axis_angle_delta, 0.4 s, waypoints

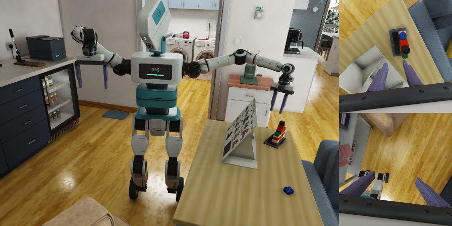R 407 -303 394, 0 0 -100, 0 -100 0, 128. L 200 758 219, 13 -11 -99, 63 78 0, 46. Base. Camera 1628 164 812, -91 -4 -41, -6 100 3

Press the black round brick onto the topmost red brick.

right position: 0.0 0.0 0.0
left position: -0.5 -1.8 0.9; rotation: -0.85 -0.47 -0.22 0.3
